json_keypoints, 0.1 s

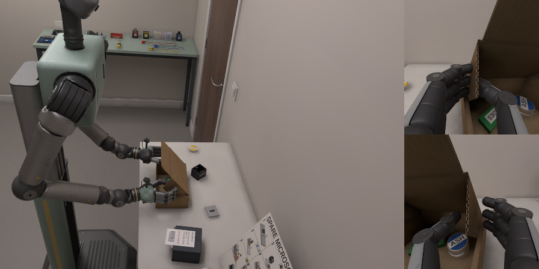R 427 -124 118, 97 25 1, 25 -97 -1, 36, tips 0 -27 145, 23 26 147, 0 26 146, -23 27 147. L 424 85 120, 98 -19 1, -19 -98 1, 0, tips 0 8 145, 23 -6 145, 0 -7 146, -23 -9 146. Base. Camera 314 -1155 1158, 17 80 -58, 99 -12 12
{"right": {"points": [311.0, -153.5, 117.4, 420.5, -97.1, 118.5, 434.1, -151.0, 118.0], "thumb": [0.0, -27.2, 145.2], "index": [23.0, 26.5, 146.5], "middle": [0.0, 26.1, 146.5], "ring": [-23.0, 26.6, 146.7]}, "left": {"points": [306.1, 107.5, 119.1, 422.0, 74.7, 120.5, 425.8, 94.4, 120.3], "thumb": [0.0, 8.0, 144.6], "index": [23.0, -5.8, 145.2], "middle": [0.0, -7.3, 145.5], "ring": [-23.0, -8.7, 145.6]}, "base": [0.0, 0.0, 0.000]}

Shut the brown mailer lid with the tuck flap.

{"right": {"points": [285.5, -159.9, 119.0, 395.0, -103.6, 120.1, 408.7, -157.5, 119.6], "thumb": [0.0, -27.0, 145.1], "index": [23.0, 26.9, 146.3], "middle": [0.0, 26.7, 146.4], "ring": [-23.0, 26.5, 146.5]}, "left": {"points": [305.9, 106.6, 118.0, 421.5, 73.0, 118.7, 425.5, 93.0, 118.6], "thumb": [0.0, -14.3, 131.4], "index": [23.0, 11.5, 137.2], "middle": [0.0, 5.7, 139.5], "ring": [-23.0, -2.1, 143.2]}, "base": [-0.1, 0.1, 0.000]}
